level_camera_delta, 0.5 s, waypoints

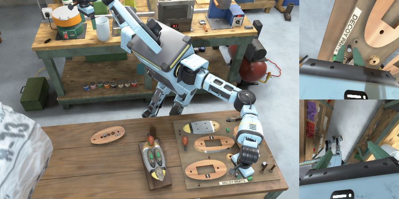R -390 777 1354, 0 100 0, -69 0 72, 110. L 437 1183 548, 1 100 1, -37 0 93, 26. Base. Camera 1221, -1 74 67, 100 1 0

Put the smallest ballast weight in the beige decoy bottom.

R500500500 L499504500500501500482 B500500500
